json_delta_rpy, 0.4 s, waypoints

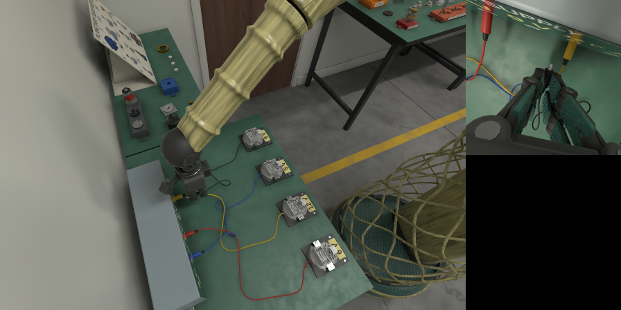R 928 -3 85, 0 0 -100, 37 -93 0, 10. Camera 821 285 720, 0 -55 -84, -100 3 -2

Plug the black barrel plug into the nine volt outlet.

{"arm": {"position": {"x": 6.7, "y": 41.9, "z": -24.0}, "rotation": {"roll": 0.3, "pitch": 0.0, "yaw": -0.3}, "grip": 0.00}}
